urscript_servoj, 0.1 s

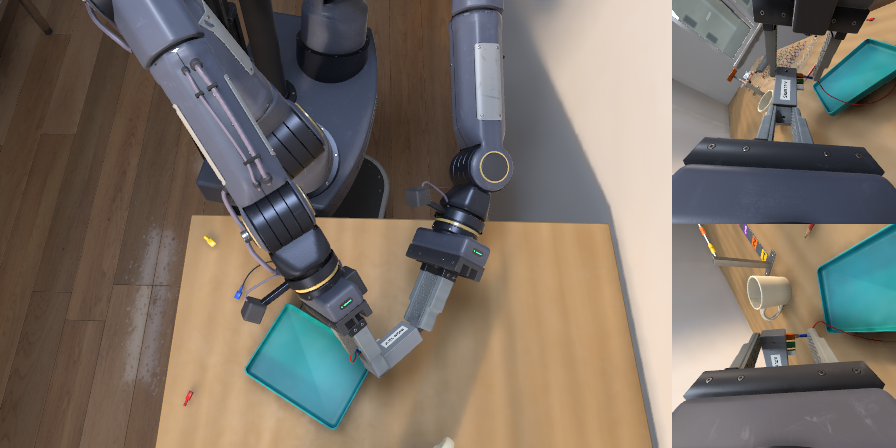R joints 37 -30 -15 135 -17 9 -103, 257 -501 991, 59 -51 -63, -54 34 -77, 67. L joints -42 67 22 71 67 26 15, 322 -438 992, -19 -94 -27, -54 33 -77, 21. Torso joints 428. Camera 253 -595 1661, -10 37 -92, 97 22 -2
servoj([0.6444, -0.5252, -0.2660, 2.3562, -0.2919, 0.1608, -1.7931]) # right
rq_move(101) # right
servoj([-0.7383, 1.1665, 0.3864, 1.2343, 1.1759, 0.4596, 0.2698]) # left
rq_move(206) # left
set_torso([0.428])

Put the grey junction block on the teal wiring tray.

servoj([0.6442, -0.5238, -0.2658, 2.3544, -0.2916, 0.1626, -1.7928]) # right
rq_move(115) # right
servoj([-0.7394, 1.1665, 0.3838, 1.2338, 1.1725, 0.4633, 0.2733]) # left
rq_move(255) # left
